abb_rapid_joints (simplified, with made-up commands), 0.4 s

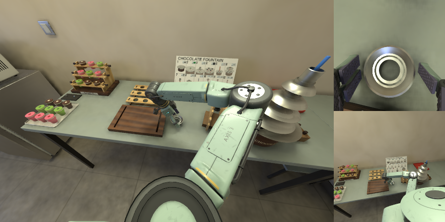R joints 40 107 -100 114 -93 100 -30, 685 4 32, 10 -48 -87, -98 -20 0, 94. Torso joints 619. Base. Camera 237 10 550, 70 9 -71, 12 -99 0
MoveAbsJ [40.0,106.9,-100.0,114.1,-92.9,99.9,-29.6], v10, fine, tool0;
g_MoveTo 93.5;
Set_torso [618.8];
Set_base [0.0,0.0,0.0];

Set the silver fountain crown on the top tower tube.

MoveAbsJ [40.0,107.0,-99.9,114.1,-92.8,100.0,-29.6], v10, fine, tool0;
g_MoveTo 69.5;
Set_base [0.3,0.1,0.0];
